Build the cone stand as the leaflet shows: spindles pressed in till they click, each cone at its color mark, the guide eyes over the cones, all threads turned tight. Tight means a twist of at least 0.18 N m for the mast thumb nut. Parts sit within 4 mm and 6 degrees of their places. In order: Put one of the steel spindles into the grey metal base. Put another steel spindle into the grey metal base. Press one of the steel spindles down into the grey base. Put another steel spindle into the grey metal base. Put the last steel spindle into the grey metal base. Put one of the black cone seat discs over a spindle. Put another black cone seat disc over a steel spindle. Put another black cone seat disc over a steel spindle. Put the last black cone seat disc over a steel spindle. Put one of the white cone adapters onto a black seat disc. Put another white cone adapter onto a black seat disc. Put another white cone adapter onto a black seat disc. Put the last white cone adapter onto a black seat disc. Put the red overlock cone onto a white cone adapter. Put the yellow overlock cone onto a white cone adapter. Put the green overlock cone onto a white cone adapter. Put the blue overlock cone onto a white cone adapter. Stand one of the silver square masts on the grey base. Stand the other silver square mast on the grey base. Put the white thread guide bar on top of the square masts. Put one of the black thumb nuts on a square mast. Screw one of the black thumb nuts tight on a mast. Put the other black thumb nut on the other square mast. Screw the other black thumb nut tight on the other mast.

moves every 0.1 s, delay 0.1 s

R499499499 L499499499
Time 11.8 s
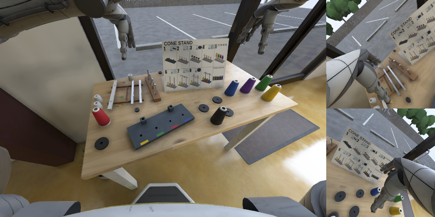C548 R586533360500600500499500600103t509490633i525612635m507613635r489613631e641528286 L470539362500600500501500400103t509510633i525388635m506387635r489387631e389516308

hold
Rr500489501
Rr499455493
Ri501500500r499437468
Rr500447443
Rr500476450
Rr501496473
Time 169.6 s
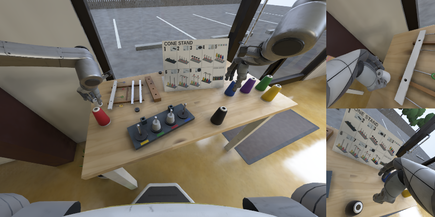C548 R577565345501600500516500599060t512512634i526589636m507589635r489543571e644507268 L412602355499600501589501455028t515472634i526428635m506427635r489455562e374516294

L547482493500516500500t500491498e518487514
L552485492500517500500t500491498
L553487492499517500500t500491498
L553487491499517500500t500491498
L553487491500516499500t500491498r500500499
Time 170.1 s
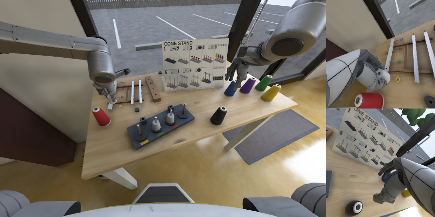C548 R577566345501600500516500599060t512512634i526589636m507589635r489543571e644507268 L437592351498600501572502431028t515472634i525428635m506427635r489454561e383509300

L552487491500516499500t500491498
L552487491500517499500t500491498e531491517
L553487491500517499500t499491498e532489516
L553487491500517500500t499491498
L552487492500517500500t499491498
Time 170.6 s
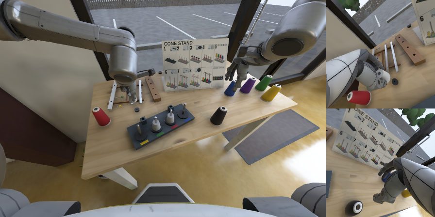C548 R577566345501600500516500599060t512512634i526589636m507589635r489543571e643507268 L469585346499600501544502410028t515472634i525428635m506427635r489454560e399504310

L552487492500517499500t499491498
L552486492500517499500t499491498
L552487491500517499500t499491498
L552487491500517499500t499491498
L552487492500517499500t499491498e534495507
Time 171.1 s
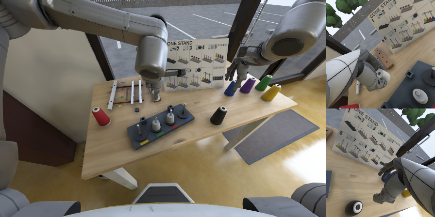C548 R577566345501600500516500599060t512512634i526589636m507589635r489543571e643507268 L498578342498600501513502401028t515472634i525428635m506427635r489454560e418500317

L552487492500516499500t499491498e534495505
L551488492500516499500t499491498
L546495493500515499500t498491498
L539503494500514499500t498491498
L524512496500511498500t498491498
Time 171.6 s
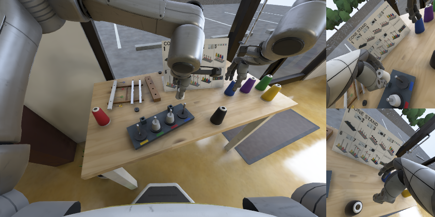C548 R577565345501600500516500599060t512512634i526589636m507589635r489543571e643507268 L523573338498600501486501401028t515472634i525428635m506427635r489454560e436498320

L510517498500507498500t498491498
L501515499500504499500t498492498
L499509500t498492498m501505499
L499504499t498491498
L499501499t498491498
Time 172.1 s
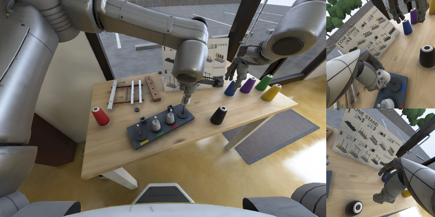C548 R577565345501600500516500599060t512512634i526589636m507589635r489543571e643507268 L530581337499600501474501403028t515472634i525428635m507427636r489454560e441503323

Lt498492498
Lt498492498
Lt498492498
Lt498492498
L498499499t498491498
Lt498491498
L498499499t498492498
